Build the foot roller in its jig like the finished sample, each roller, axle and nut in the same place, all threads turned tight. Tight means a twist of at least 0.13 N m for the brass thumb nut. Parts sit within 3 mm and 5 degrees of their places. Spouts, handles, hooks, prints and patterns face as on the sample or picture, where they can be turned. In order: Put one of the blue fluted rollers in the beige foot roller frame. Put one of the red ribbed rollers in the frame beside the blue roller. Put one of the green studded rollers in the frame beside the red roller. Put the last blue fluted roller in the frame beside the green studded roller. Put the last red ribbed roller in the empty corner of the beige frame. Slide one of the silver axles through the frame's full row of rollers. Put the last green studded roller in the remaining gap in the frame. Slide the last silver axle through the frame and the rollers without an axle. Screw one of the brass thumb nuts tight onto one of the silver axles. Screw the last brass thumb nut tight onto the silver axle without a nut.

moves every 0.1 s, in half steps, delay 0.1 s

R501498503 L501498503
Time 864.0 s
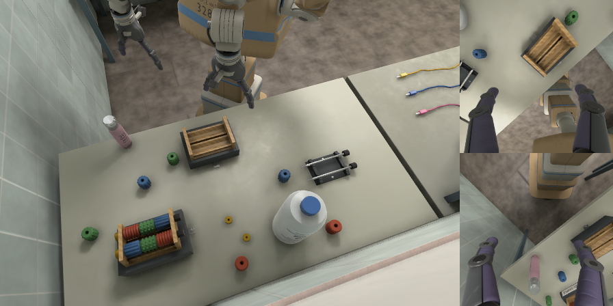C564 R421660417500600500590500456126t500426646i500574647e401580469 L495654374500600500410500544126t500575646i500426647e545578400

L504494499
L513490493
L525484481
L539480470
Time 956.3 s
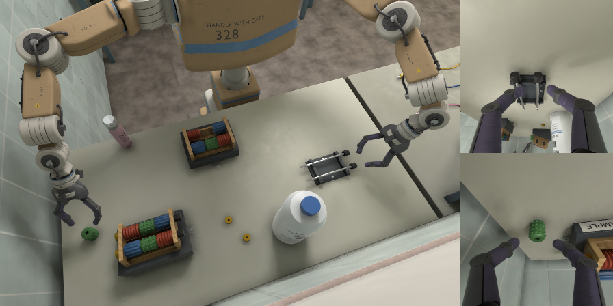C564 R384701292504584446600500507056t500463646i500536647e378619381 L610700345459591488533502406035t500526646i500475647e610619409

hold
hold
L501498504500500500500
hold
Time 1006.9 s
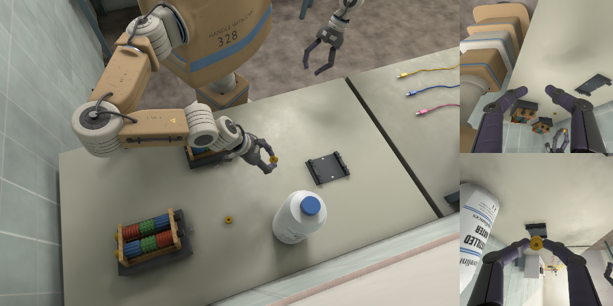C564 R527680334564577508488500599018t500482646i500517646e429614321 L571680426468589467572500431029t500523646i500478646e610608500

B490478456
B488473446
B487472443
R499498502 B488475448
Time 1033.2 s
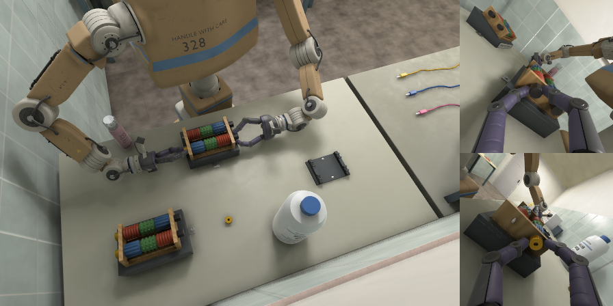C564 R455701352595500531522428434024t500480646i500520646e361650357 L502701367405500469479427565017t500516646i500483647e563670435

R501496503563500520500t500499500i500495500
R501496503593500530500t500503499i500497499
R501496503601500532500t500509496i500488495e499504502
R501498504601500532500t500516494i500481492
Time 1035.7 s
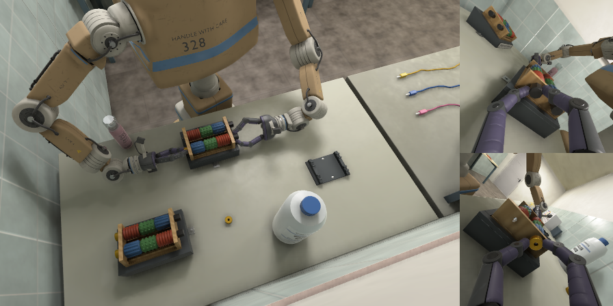C564 R455701352595500531521427435019t500481646i500517646e361650357 L502701367405500469479427565017t500516646i500483647e563670435

R499498502563500520500
R499498502592500529500
R499498502600500534500
R501498504602500534500
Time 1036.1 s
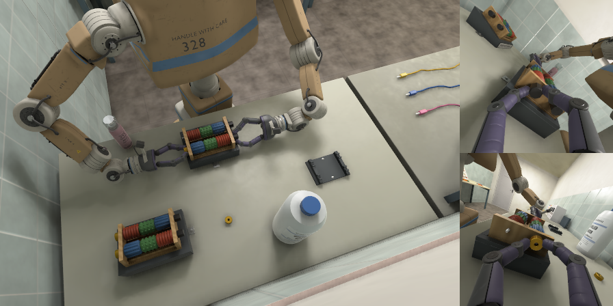C564 R455701352595500531530472409018t500482646i500517646e361651358 L502701367405500469479427565017t500516646i500483647e563670435

R501496504605500533500
R499496504603500533500
R499498502603500533500e501506503
R501498503580500525500t500508497i500489496
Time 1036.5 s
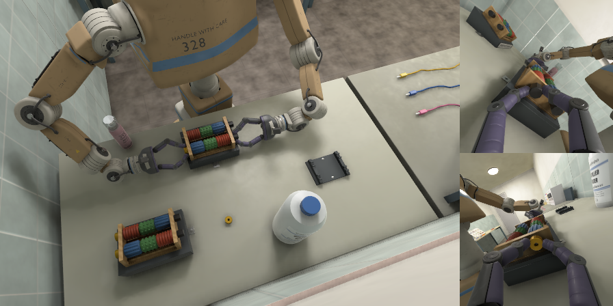C564 R455701352595500531527551419018t500482645i500517646e360652360 L502701367405500469479427565017t500516646i500483647e563670435

R501496503539500515500t500501500i500500501
R499496504486500498500t500498500i500502500
R499498502433500479500t500496500i500504500
R501498503405500468500t500495499i500504499
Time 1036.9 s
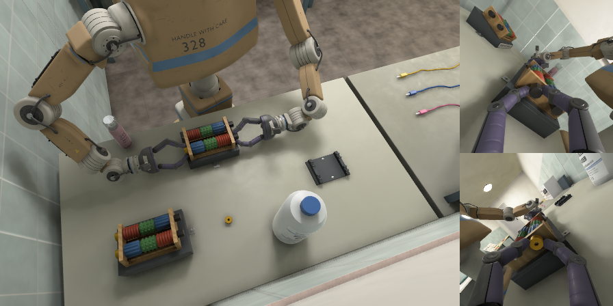C564 R455701352595501531524563426022t500480646i500519647e360652360 L502701367405500469479427565017t500516646i500483647e563670435

R501496503398500466500t500497500
R501496503395500467500t500498500
R501496503397500467500i500502500
R501496503397500467500t500504501i500496501
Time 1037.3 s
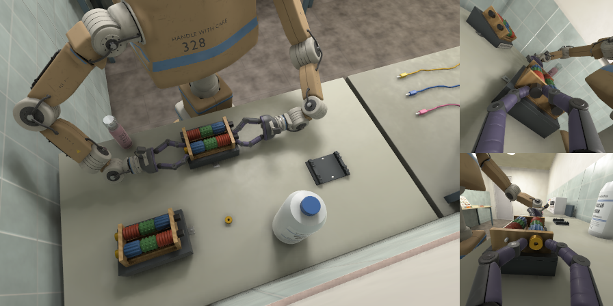C564 R455701352595500531531486406029t500477646i500522646e361651358 L502701367405500469479427565017t500516646i500483647e563670435

R499498502399500468500i500496501
R499498502420500475500t500504500
R501496503464500489500t500506500i500495500
R501496503513500504500t500501500i500494500
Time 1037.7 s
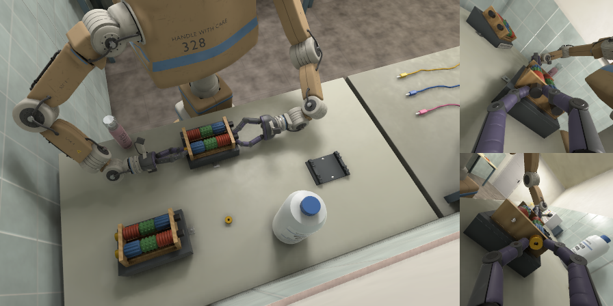C564 R455701352595500531521428434023t500480646i500519647e361650357 L502701367405500469479427565017t500516646i500483647e563670435

R501498504565500520500i500494500
R501498504593500530500t500506497i500491496
R501496504601500532500t500513495i500484493
R501496504601500532500t500518493i500477489e501504503
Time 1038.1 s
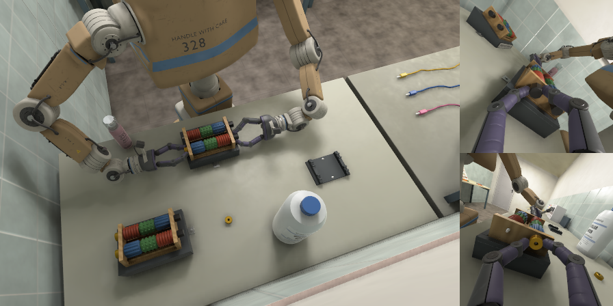C564 R455701352595500531530473408020t500481646i500517647e361651358 L502701367405500469479427565017t500516646i500483647e563670435

R499498502601500532500t500516494
R499498502602500534500t500516494
R499496502604500535500
R499496502578500525500t500508497i500488495
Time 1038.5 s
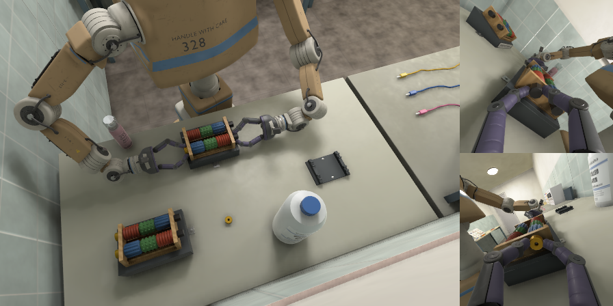C564 R455701352595500531526551418018t500482646i500517647e361652360 L502701367405500469479427565017t500516646i500483647e563670435

R501498503540500513500t500499500i500499500
R501496503487500496500t500498500i500502500
R499496502435500480500t500496500i500504500
R501496504405500470500t500494500i500507500
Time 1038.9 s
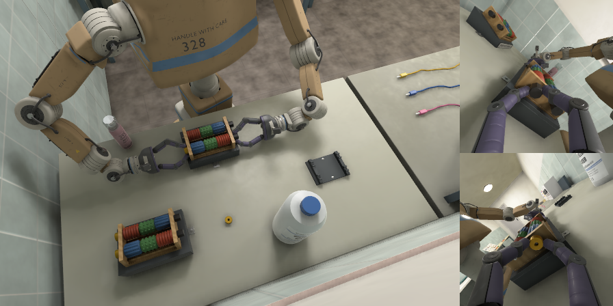C564 R455701352595500531524563426022t500480646i500519647e360653360 L502701367405500469479427565017t500516646i500483647e563670435

R501496503395500467500t500494500
R499498502397500467500t500497500i500504500
R499498502397500467500
R501498504397500467500t500505500i500494500
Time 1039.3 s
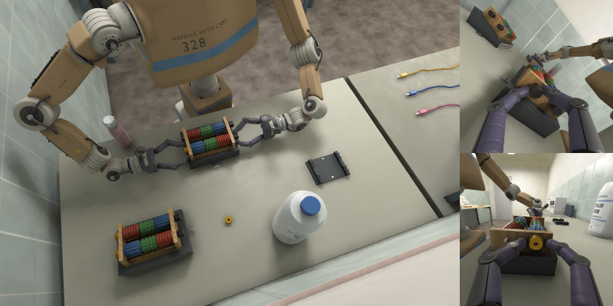C564 R455701351595500531530477407034t500475646i500525647e361651358 L502701367405500469479427565017t500516646i500483647e563670435

R501496503395498467500
R501496503420498475500t500505500
R501498503464500489500t500505500i500494500
Rt500503500i500494500
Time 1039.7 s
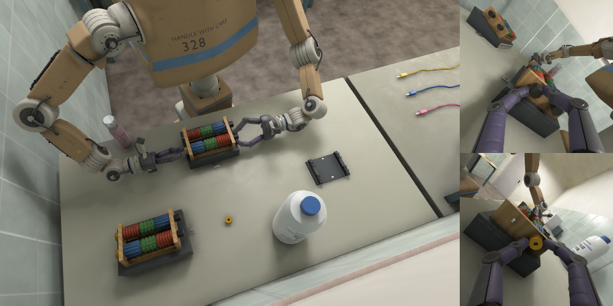C564 R456701352595500531521427435022t500480646i500519647e361650357 L502701367405500469479427565017t500516646i500483647e563670435

Rt500500499i500494500
Rt500504498i500493497
Rt500511496i500485494
R501498504t500517494i500478490
R499496504523500507500i500478490
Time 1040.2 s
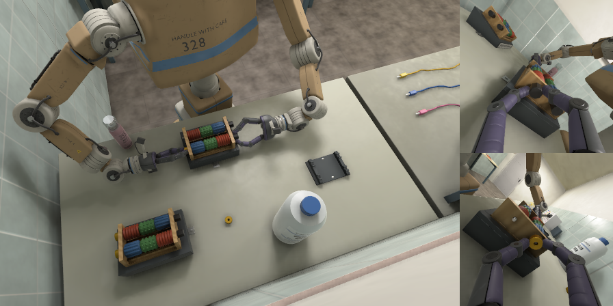C564 R456701352595500531521427435019t500481646i500517647e361650357 L502701367405500469479427565017t500516646i500483647e563670435

R499496502563500520500t500516494i500477489e501500498
R501496503592500529500
R501496503599500531500
R499496504603500533500
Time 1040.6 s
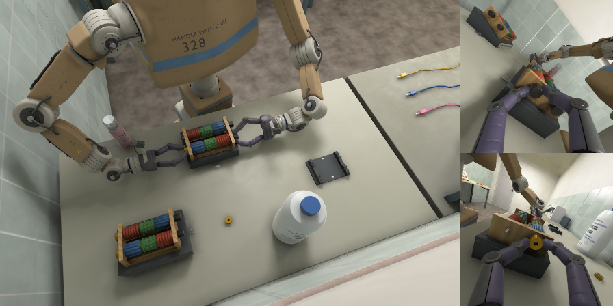C564 R456701352595500531530472409018t500482646i500516647e361650357 L502701367405500469479427565017t500516646i500483647e563670435

R499498504603500533500
R499498502603500533500
R499496502600500534500
R501496503579500527500t500508497i500488495
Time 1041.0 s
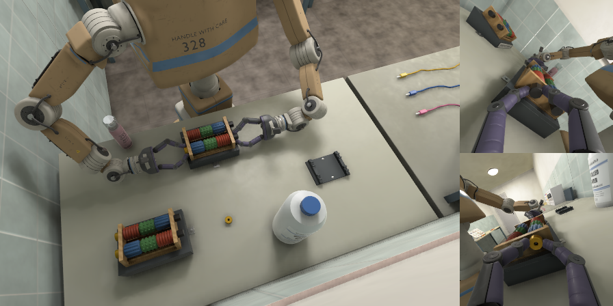C564 R455701352595500531527552419018t500482646i500516647e361652360 L502701367405500469479427565017t500516646i500483647e563670435

R501496504538500512500t500499500i500499500
R501496504487500496500t500498500i500502500
R501496503435500480500t500496500i500503500
R501496503405500470500t500494500i500507500
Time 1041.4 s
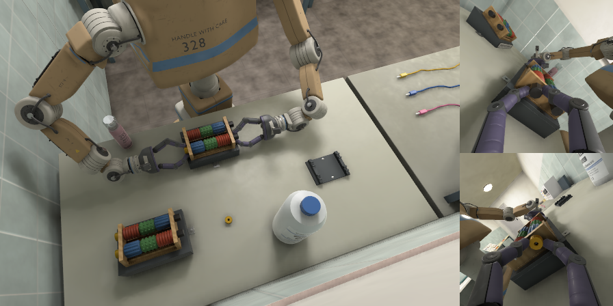C564 R456701352595500531524563426022t500480646i500519647e360653361 L502701367405500469479427565017t500516646i500483647e563670435

R501498504397500467500t500494500i500507499
R499498502395500467500t500497500
R499496502399500468500i500503500e507492485
R501496503397498467500t500505500i500496500
